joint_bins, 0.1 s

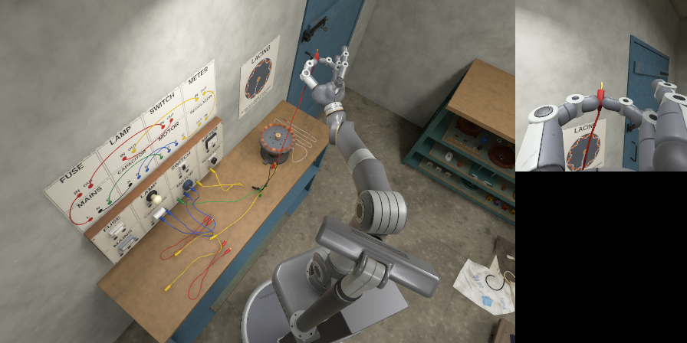R joints 2 -4 -22 122 -7 -60 126, 665 -174 1601, 94 -7 34, -8 -100 0, 4, tips 0 -16 160, 30 95 177, 0 12 161, -30 95 176. Torso joints 885. Base. Camera -119 443 2381, 47 -26 -85, -38 -92 7

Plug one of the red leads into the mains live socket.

128 128 128 128 128 128 128 0 128 128 128 128 128 128 128 128 128 128 128 128 128 128 128 128
